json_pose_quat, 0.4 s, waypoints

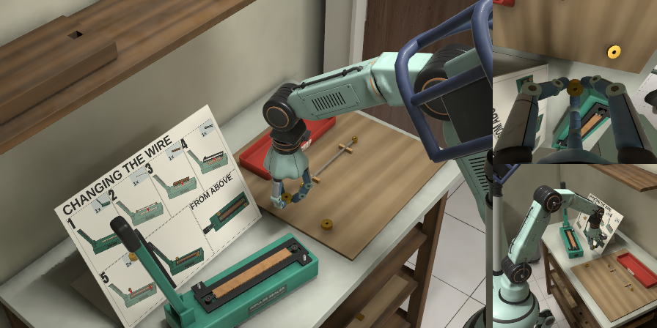R 467 87 105, 0 1 -100, -95 31 0, 21, tips 0 -19 146, 16 9 147, -15 9 146. Base. Camera -242 953 1214, 51 -54 -67, -75 -66 -4
{"arm": {"position": [0.467, 0.087, 0.105], "rotation": [0.003, -0.588, 0.809, 0.001], "gripper": 0.021, "thumb": [0.000, -0.019, 0.146], "index": [0.016, 0.009, 0.147], "middle": [-0.015, 0.009, 0.146]}, "base": [0.000, 0.000, 0.000]}

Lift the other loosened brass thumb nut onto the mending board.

{"arm": {"position": [0.467, 0.034, 0.043], "rotation": [0.002, -0.523, 0.852, -0.003], "gripper": 0.006, "thumb": [0.000, -0.006, 0.141], "index": [0.000, -0.001, 0.137], "middle": [-0.001, 0.000, 0.138]}}
